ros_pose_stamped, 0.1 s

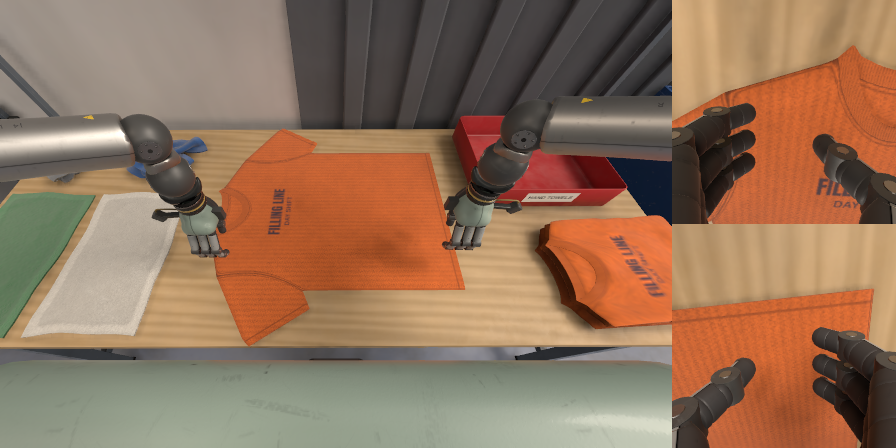R 471 -291 900, 0 1 -100, -100 3 0, 46, tips 0 -33 145, 23 31 146, 0 31 146, -23 31 146. L 462 296 879, 0 0 -100, 100 0 0, 46, tips 0 33 145, 23 -31 147, 0 -31 147, -23 -31 147. Base. Head 0 57. Camera 125 0 1481, 54 0 -84, 0 -100 0
right_pose: {position: {x: 0.4714, y: -0.2909, z: 0.8999}, orientation: {x: -0.698, y: 0.716, z: 0.003, w: 0.001}}
right_gripper: {position: 0.0457}
right_thumb: {thumb_x: 0.0000, thumb_y: -0.0326, thumb_z: 0.1454}
right_index: {index_x: 0.0230, index_y: 0.0308, index_z: 0.1463}
right_middle: {middle_x: 0.0000, middle_y: 0.0308, middle_z: 0.1463}
right_ring: {ring_x: -0.0230, ring_y: 0.0308, ring_z: 0.1463}
left_pose: {position: {x: 0.4620, y: 0.2962, z: 0.8786}, orientation: {x: -0.707, y: -0.707, z: 0.002, w: 0.001}}
left_gripper: {position: 0.0459}
left_thumb: {thumb_x: 0.0000, thumb_y: 0.0328, thumb_z: 0.1452}
left_index: {index_x: 0.0230, index_y: -0.0309, index_z: 0.1467}
left_middle: {middle_x: 0.0000, middle_y: -0.0309, middle_z: 0.1467}
left_ring: {ring_x: -0.0230, ring_y: -0.0309, ring_z: 0.1467}
base: {forward: 0.0000, left: 0.0000, turn_left: 0.000}
head: {pan: 0.000, tilt: 1.000}

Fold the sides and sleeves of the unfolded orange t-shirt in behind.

right_pose: {position: {x: 0.4690, y: -0.2975, z: 0.8708}, orientation: {x: -0.707, y: 0.707, z: 0.001, w: 0.004}}
right_gripper: {position: 0.0458}
right_thumb: {thumb_x: 0.0000, thumb_y: -0.0319, thumb_z: 0.1447}
right_index: {index_x: 0.0230, index_y: 0.0312, index_z: 0.1462}
right_middle: {middle_x: 0.0000, middle_y: 0.0312, middle_z: 0.1462}
right_ring: {ring_x: -0.0230, ring_y: 0.0312, ring_z: 0.1462}
left_pose: {position: {x: 0.4619, y: 0.2960, z: 0.8631}, orientation: {x: -0.707, y: -0.707, z: 0.003, w: 0.000}}
left_gripper: {position: 0.0462}
left_thumb: {thumb_x: 0.0000, thumb_y: 0.0320, thumb_z: 0.1450}
left_index: {index_x: 0.0230, index_y: -0.0314, index_z: 0.1466}
left_middle: {middle_x: 0.0000, middle_y: -0.0314, middle_z: 0.1466}
left_ring: {ring_x: -0.0230, ring_y: -0.0314, ring_z: 0.1466}
base: {forward: -0.0001, left: 0.0000, turn_left: 0.000}
